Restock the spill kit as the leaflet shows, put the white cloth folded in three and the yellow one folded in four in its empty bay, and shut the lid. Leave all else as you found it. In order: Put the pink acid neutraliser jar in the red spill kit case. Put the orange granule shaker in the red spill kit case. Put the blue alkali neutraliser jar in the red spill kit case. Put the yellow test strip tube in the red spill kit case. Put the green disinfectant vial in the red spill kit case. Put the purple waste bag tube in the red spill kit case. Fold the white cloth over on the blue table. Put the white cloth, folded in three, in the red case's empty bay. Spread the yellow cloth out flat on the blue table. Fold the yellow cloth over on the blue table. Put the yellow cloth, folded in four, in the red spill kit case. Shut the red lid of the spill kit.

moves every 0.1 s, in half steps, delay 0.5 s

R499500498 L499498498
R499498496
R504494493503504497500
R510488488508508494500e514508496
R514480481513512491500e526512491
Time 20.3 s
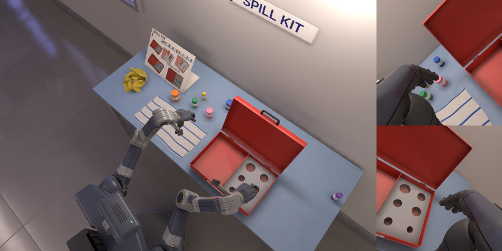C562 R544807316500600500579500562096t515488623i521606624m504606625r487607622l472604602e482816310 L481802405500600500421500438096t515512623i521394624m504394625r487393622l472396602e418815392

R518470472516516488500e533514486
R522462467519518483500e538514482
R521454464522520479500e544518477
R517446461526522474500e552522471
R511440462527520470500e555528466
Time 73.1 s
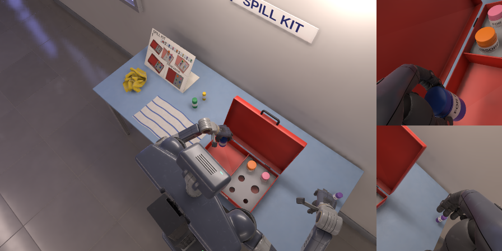C562 R621792302500600500557500582069t515504624i521589626m504589625r488590622l472592608e590792226 L537853404500600500402500481040t515482624i523426625m505428625r490457556l478458550e448847396

L558504414499506498500
L558504413500506500500
L556504412500506500500t502471492i498516496m501513496
L556504412499506498500
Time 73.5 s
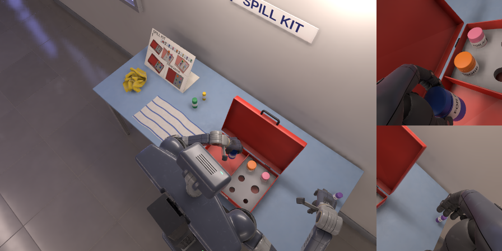C562 R621792302500600500557500582069t515504624i521589626m504589625r488590622l472592608e590792226 L550855384499600500401499485040t515482624i523426625m505428625r490457556l478458550e462847400

L556504412499506498500e587476481
L554502413501506498500e586472477
L550502419501506498500e575474469
L531500451
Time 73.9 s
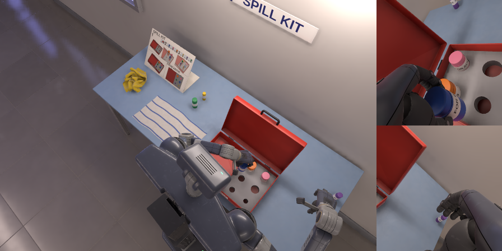C562 R621792302500600500557500582069t515504624i521589626m504589625r488590622l472592608e590792226 L563856365499600500401499490040t515482624i523426625m505428625r490457556l478458550e482844401

L506498485498502499500
L496498501
hold
hold
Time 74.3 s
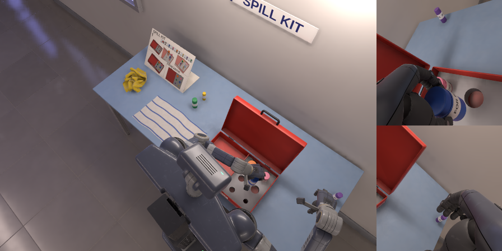C562 R621792302500600500557500582069t515504624i521589626m504589625r488590622l472592608e590792226 L578857343499600500400499495041t515482624i523426625m507427625r490457556l478458550e506838394

hold
L498500501
hold
hold
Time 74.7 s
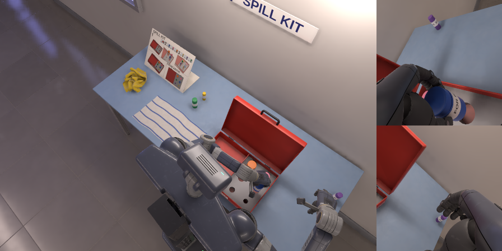C562 R621792302500600500557500582069t515504624i521589626m504589625r488590622l472592608e590792226 L580858339499600500400499496041t515482624i523426625m507427625r490457556l478458550e507837393

hold
L498522501
L498546501
L498550501
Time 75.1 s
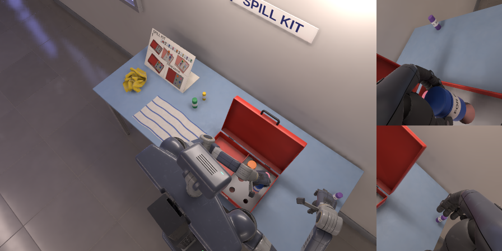C562 R621792302500600500557500582069t515504624i521589626m504589625r488590622l472592608e590792226 L580858339499600499400499496041t515482624i523426625m507427625r490457556l478458550e507837394

L498544501
L498538501
L496530501
L498526501e491506502
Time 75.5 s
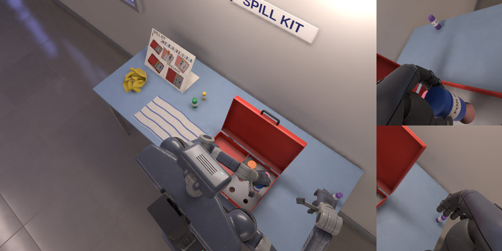C562 R621792302500600500557500582069t515504624i521589626m504589625r488590622l472592608e590792226 L580862339499600499400499496041t515482624i523426625m507427625r490457556l478458550e504840393

L496530499
L498530499t503471492
L498528501
L496518501
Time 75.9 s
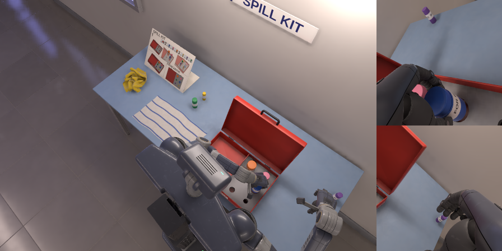C562 R621792302500600500557500582069t515504624i521589626m504589625r488590622l472592608e590792226 L580870339499600499400499496041t515482624i523426625m507427625r490457556l478458550e501843392

hold
hold
Lt502485498i499508499m500507499
Lt500501500i500501500m500501500
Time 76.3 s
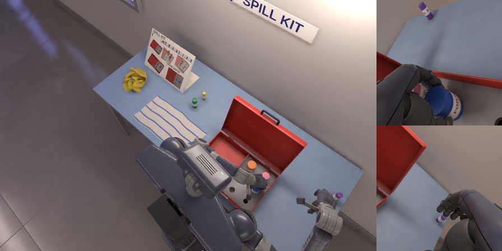C562 R621792302500600500557500582069t515504624i521589626m504589625r488590622l472592608e590792226 L581877339500600499400500496041t515482624i523426625m507427625r490457556l478458550e498845391

Lt500502500i500499500m500499500
Lt500502500i500497500m500497500
Lt500503500i500496500m500496500
Lt500507500i500492500m500492500r500501502l500501501
Li500493500m500491500r500504504l501502505
Lt500504500m500494500r500501505l500501504
Lt500501500r500501503l501502504
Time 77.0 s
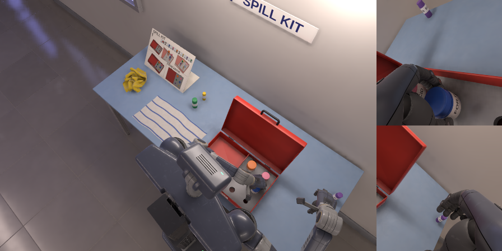C562 R621792302500600500557500582069t515504624i521589626m504589625r488590622l472592608e590792226 L580880340500600499400500496045t515485624i524425625m507426625r490457556l478458550e497845391

Lr500499504l500501504
Ll501501504
Lr500499503
Lr500500502
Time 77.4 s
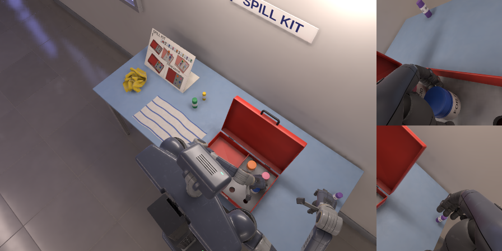C562 R621792302500600500557500582069t515504624i521589626m504589625r488590622l472592608e590792226 L580880339499600499400499496059t515491624i524417625m507417625r490459559l478460553e497845391

Ll500500501
Lr500501501
L498480501r500501501
L498444501
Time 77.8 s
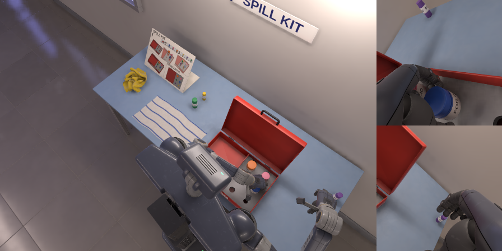C562 R621792302500600500557500582069t515504624i521589626m504589625r488590622l472592608e590792226 L580880340499600499400499496061t515491624i524416625m507416625r490459564l479461559e497845391

L498418501e535472514
L495412503e539466515
L482426520500496500500t500495500i500505500m500505500e518478516
L462450547500490500500e481498522
L445472570500486500500t500495500i500505500m500505500e449514525
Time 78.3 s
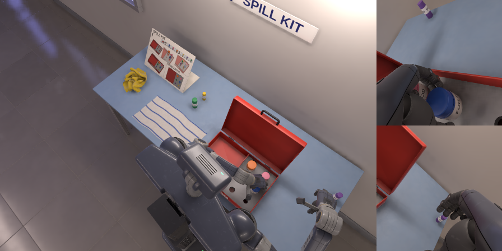C562 R621792302500600500557500582069t515504624i521589626m504589625r488590622l472592608e590792226 L580876340500600500400500496061t515491624i524416625m507416625r490460565l479461560e497845391

L436490579502484501500t500496500i500503500m500503500e428522521
L435500583502484501500t501494500i500503500m500504499e415524513
L435502583500484500500t500498500i500501500m500501500e411524506
L435502581499484502500t500493499i500504499m500504499l500500499
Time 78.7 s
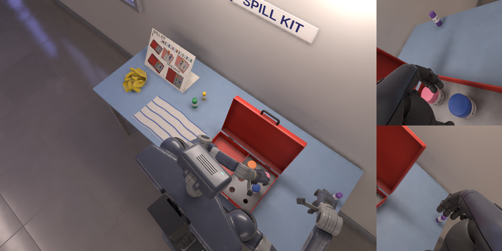C562 R621792302500600500557500582069t515504624i521589626m504589625r488590622l472592608e590792226 L578859343500600499400500494056t515489624i524419625m507418626r490460566l479461560e503840394

L435502581501484502500t500501500i500499500m500499500l501500500
L435502583502482501500i500499500e413516484
L435502583500482500500l500500501e414510480
L435500583500484500500
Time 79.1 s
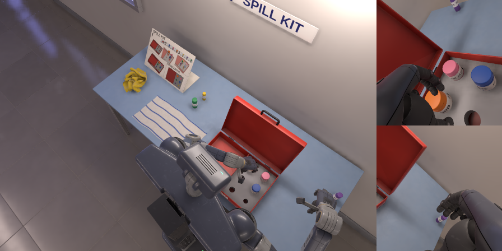C562 R621792303500600500557500582069t515504624i521589626m504589625r488590622l472592608e590792226 L565857361500600500402500482045t515483624i523423625m507423625r490460566l479461560e488844399

L437500584502484501500
L438502586501482502500
L440502587499482502500e442492484
L443502590500482500500e449488490
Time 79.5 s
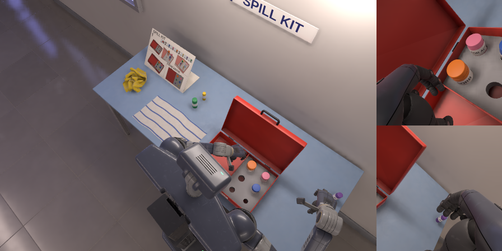C562 R621792302500600500557500582069t515504624i521589626m504589625r488590622l472592608e590792226 L551858379500600500405500469045t515483624i523423625m507423625r490460566l479461559e467849396

L449502592502482501500
L455500593502484501500
L458500596500484500500
L462500597500482500500
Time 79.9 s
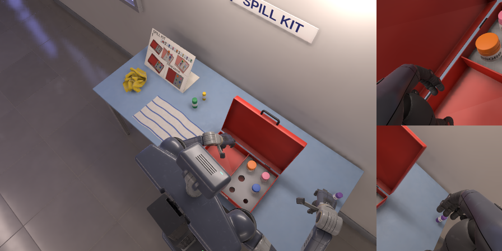C562 R621792302500600500557500582069t515504624i521589626m504589625r488590622l472592608e590792226 L536858400500600500411500455046t515483624i523423625m507423625r490460566l478461560e447850389

L468500599500482500500
L474500599500482500500e490476535
L478502600502482501500e493472540
L480500600502482501500
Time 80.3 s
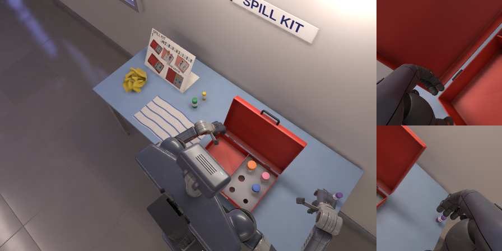C562 R621792302500600500557500582069t515504624i521589626m504589625r488590622l472592608e590792226 L527858419500600500416500445046t515483624i523423625m507423625r490460566l478461560e441848388

L482500601502484499500
L482500601502484499500
L482500601502482501500
L482500599500482500500e512466545
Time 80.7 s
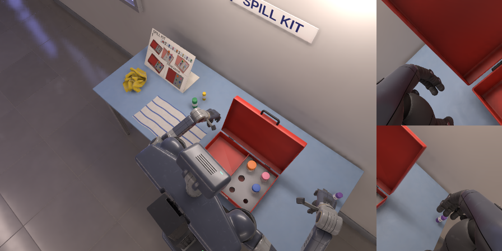C562 R621792303500600500557500582069t515504624i521589626m504589625r488590622l472592608e590792226 L521859441500600499425499434046t515483624i523423625m507423625r490460566l478461560e439844394

L482502599501484498500e515464544
L482500601502484499500e521464541
L482500601502482501500e528464541
L482502599502482501500e534462543
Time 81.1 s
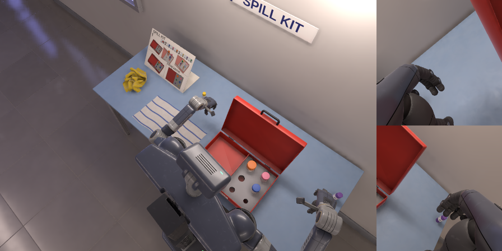C562 R621792303500600500557500582069t515504624i521589626m504589625r488590622l472592608e590792226 L517859464500600500434500425046t515483624i523423625m507423625r490460566l478461560e440838403

L484502599502482501500e538458542
L486500577502486501500
L493498533
hold
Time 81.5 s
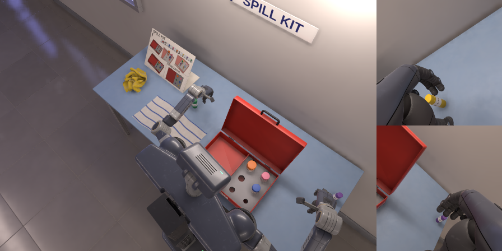C562 R621792303500600500557500582069t515504624i521589626m504589625r488590622l472592608e590792226 L513859487500600499444500417046t515483624i523423625m507423625r490460566l478461560e443830412

hold
L499500498
hold
hold
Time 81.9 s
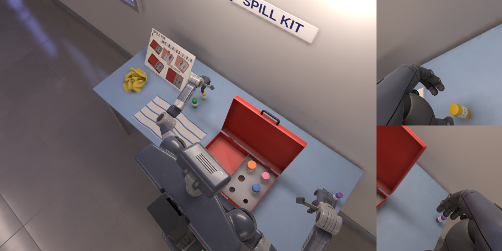C562 R621792303500600500557500582069t515504624i521589626m504589625r488590622l472592608e590792226 L511860506500600499454499411046t515483624i523423625m507423625r490460566l478461560e451821421

hold
hold
L499498496
hold
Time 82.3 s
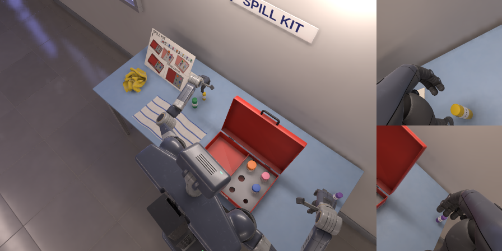C562 R621792302500600500557500582069t515504624i521589626m504589625r488590622l472592608e589792226 L511859506500600500454500411046t515483624i523423625m507423625r490460566l478461560e451821421

hold
hold
L495522503
L492546506
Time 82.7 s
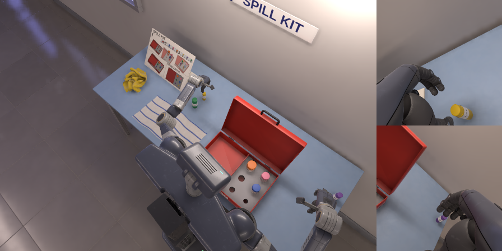C562 R621792303500600500557500582069t515504624i521589626m504589625r488590622l472592608e590792226 L511860506500600500454500411046t515483624i523423625m507423625r490460566l478461560e451821421

L493550504
L496546501
L496544499
L498542499
L499542498
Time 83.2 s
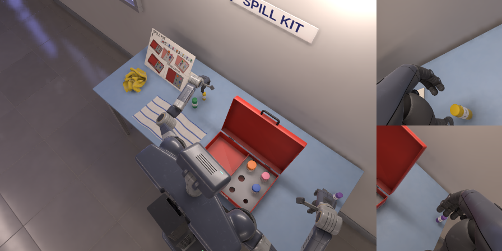C562 R621792303500600500557500582069t515504624i521589626m504589625r488590622l472592608e590792226 L510863506500600500454500411046t515483624i523423625m507423625r490460566l478461560e452823421

L499538498
L499522498
hold
L498498499
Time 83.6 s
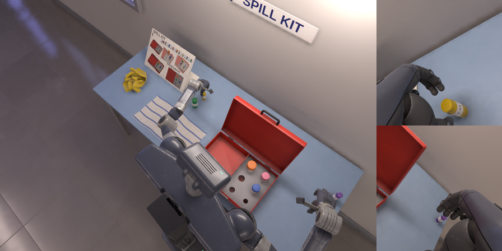C562 R621792303500600500557500582069t515504624i521589626m504589625r488590622l472592608e590792226 L509874507500600500454500411046t515483624i523423625m507423625r490460566l478461560e454826419

Lt500495500i500504500m500504500
Lt500494500
Li500504500m500505500
Lt500495500i500504500m500505500
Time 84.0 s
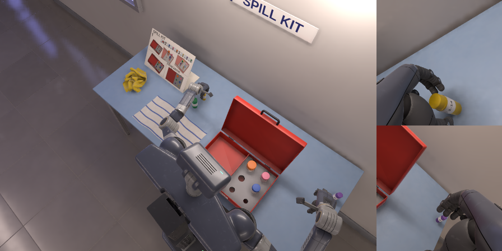C562 R621792303500600500557500582069t515504624i521589626m504589625r488590622l472592608e590792226 L510881507500600500453500411046t515483624i523423625m507423625r490460566l478461560e455828418

Lt500496500i500504500m500504500
Lt500496500i500504500m500504500
Lt500496500i500504500m500504500
Lt500495500i500504500m500504500
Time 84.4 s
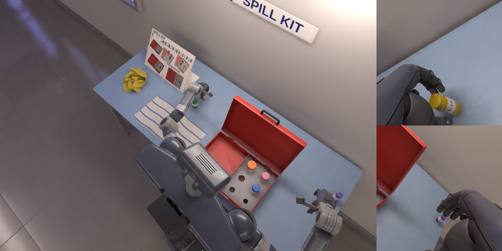C562 R621792303500600500557500582069t515504624i521589626m504589625r488590622l472592608e590792226 L510881507500600500454500411038t515479625i523426625m507426625r490460566l478461560e455828418

Lt500495500i500504500m500505500
Lt500495500i500504500m500505500
Lt500501500i500499500m500505500
Lt500494498i500502499m500501499
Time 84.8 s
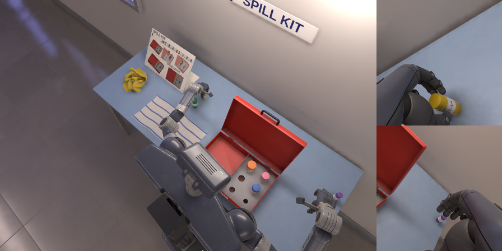C562 R621792303500600500557500582069t515504624i521589626m504589625r488590622l472592608e590792226 L509880507500600500454500411028t515474625i523431625m507432625r490460566l478461560e455828418

Lt501483495i499507498m499505498r500500498l501500498
Lt502477492i499510497m499508496r500500497l501500497
Lt502480493
Li498511497r500500497l501500497
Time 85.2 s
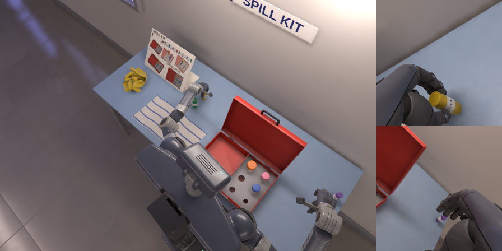C562 R621792303500600500557500582069t515504624i521589626m504589625r488590622l472592608e590792226 L509880507500600500454500411021t515471625i524434626m507437625r490460566l478461560e455828418

Li498512497r500500497
Lt502481494m500509497l501500498
Lm500509496r500500497l500500498
L499494498t503480493i498513496l500500498
